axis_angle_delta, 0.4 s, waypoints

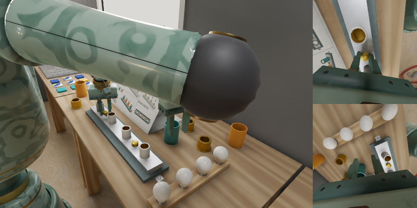R 374 -368 948, 1 -1 -100, -89 46 -1, 38. L 402 7 855, 1 0 -100, -76 65 -1, 24. Base. Camera -55 -611 1298, 70 53 -48, 61 -79 2

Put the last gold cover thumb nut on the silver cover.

right position: 0.0 0.0 0.0
left position: 0.0 0.0 -0.3; rotation: 0.01 -0.01 -1.00 36.7; gripper: 0.0
